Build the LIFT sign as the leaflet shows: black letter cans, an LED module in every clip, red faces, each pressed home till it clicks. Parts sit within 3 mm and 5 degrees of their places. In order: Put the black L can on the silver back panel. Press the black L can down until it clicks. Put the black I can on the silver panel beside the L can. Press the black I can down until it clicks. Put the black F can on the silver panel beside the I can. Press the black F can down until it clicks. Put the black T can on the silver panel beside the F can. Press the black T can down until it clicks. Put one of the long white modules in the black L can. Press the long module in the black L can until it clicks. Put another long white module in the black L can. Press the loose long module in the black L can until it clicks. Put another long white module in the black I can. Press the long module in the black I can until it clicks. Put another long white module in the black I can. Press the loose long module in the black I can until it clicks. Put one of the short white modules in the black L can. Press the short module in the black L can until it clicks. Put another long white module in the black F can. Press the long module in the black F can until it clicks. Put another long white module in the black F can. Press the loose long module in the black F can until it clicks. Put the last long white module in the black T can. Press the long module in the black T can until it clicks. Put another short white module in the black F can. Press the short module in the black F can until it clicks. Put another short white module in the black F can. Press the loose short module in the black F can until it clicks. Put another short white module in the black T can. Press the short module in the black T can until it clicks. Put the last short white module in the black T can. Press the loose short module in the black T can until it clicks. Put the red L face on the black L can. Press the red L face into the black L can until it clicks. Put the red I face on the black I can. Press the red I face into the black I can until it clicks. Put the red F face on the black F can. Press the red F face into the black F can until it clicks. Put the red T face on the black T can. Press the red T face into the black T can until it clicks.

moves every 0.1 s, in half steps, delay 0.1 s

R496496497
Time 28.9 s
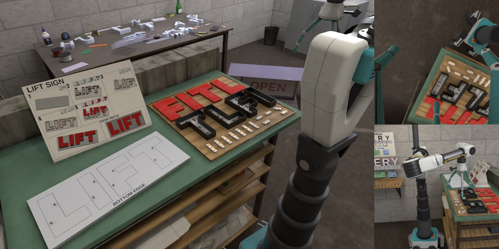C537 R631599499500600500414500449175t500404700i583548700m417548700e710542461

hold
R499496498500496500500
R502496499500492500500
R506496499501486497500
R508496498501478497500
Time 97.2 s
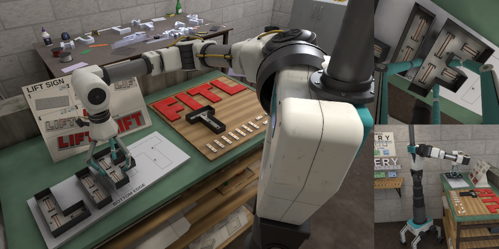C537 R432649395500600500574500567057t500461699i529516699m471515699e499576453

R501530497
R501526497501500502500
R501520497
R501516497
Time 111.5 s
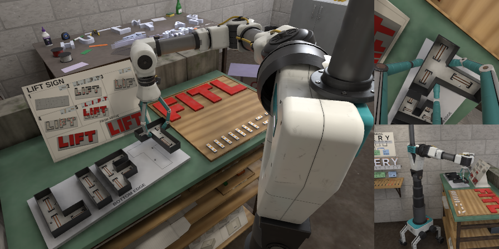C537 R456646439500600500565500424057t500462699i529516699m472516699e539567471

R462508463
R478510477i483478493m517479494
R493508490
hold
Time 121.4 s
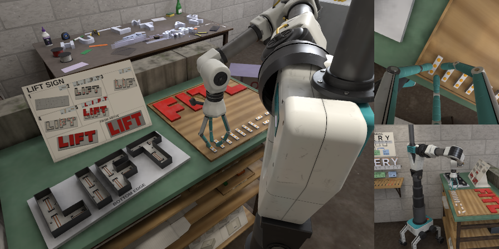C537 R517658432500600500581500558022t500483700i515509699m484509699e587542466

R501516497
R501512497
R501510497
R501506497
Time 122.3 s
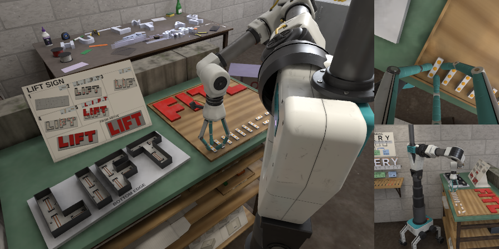C537 R517661432500600500582500558020t500484700i514508699m485508699e585543467

Rt500499500i496497500m504497500
Rt500499500i495497500m505497500
Rm505497500
Rt500506499i496497498m505497498
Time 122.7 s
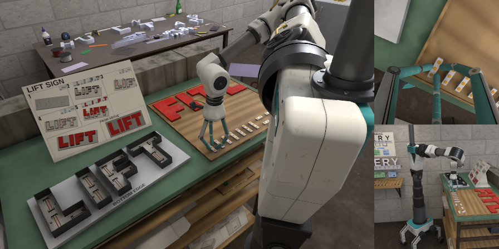C537 R517661432500600500582500558015t500484700i510507700m489507700e585543467

Rt500510497i493495496m507495496
hold
R501496497t500509497i494495497m506495497
R501492497t500508498i494495498
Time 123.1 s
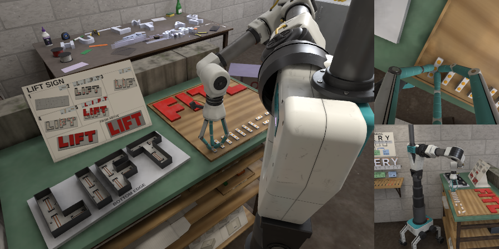C537 R517661432500600500582500558005t500489698i506505698m494505698e586543467

R501486497t500507498i494495498m506495498
R501476497t500508498m506495498
R501472497
R501472497
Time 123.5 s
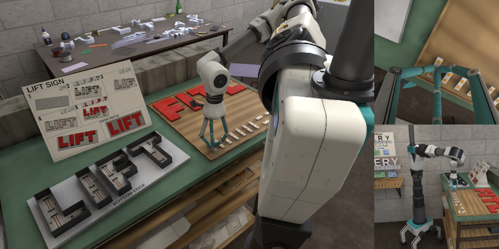C537 R517658432500600500582500558004t500489699i505505698m495505698e587542466

R501480497
hold
hold
hold
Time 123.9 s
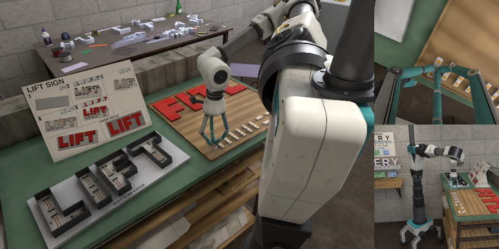C537 R517656432500600500582500558004t500489699i505505698m495505698e588541466

R498494496
R498490496
R496482495
R492474493
R483468488
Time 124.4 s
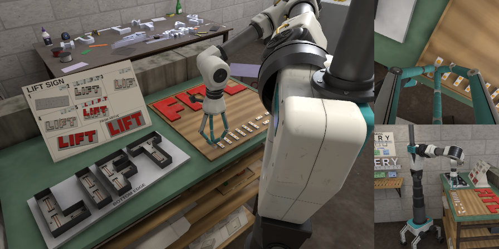C537 R516653432500600500582500558004t500489699i505505698m495505698e588541466

R472466483
R453468476
R440474469500498500500
R424480463
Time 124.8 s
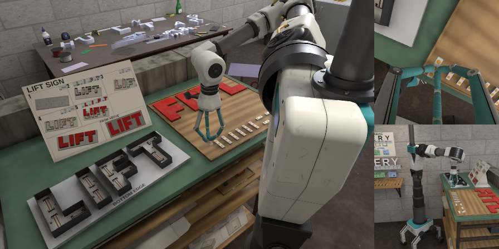C537 R510648429500600500581500558004t500489699i505505698m495505698e583545468

R415488459
R404494453502498499500
R395496449
R386496444
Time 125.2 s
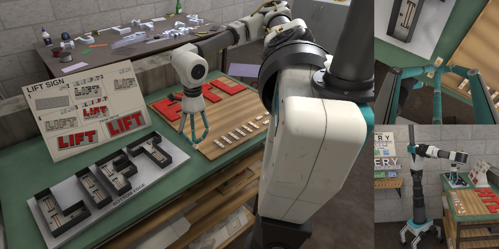C537 R494647422500600500581500559004t500489699i505505698m495505698e564558472

R381498442500498500500
R377498440e361558488
R377498440501496502500
R377496440
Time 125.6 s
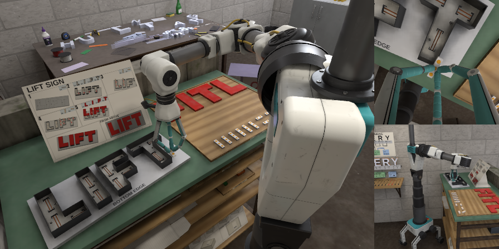C537 R473647412501600500580500560004t500489699i505505698m495505698e538570470

R378496441
R378496441501498502500
R378498441
R377498440501498502500
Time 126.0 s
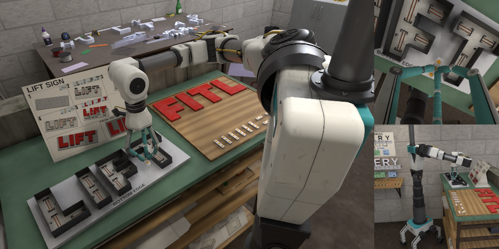C537 R451647402501600500579499561004t500489699i505505698m495505698e515576462

R380498441501498502500
R378498441501496502500
R378498441
R378498441
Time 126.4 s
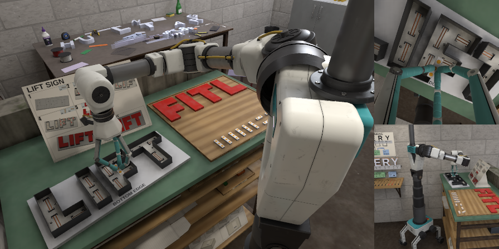C537 R430647392501600500578499563004t500489699i505505698m495505698e496578450

R380496441499498503500
R383496443
R387496446502498504500
R395498449502498504500
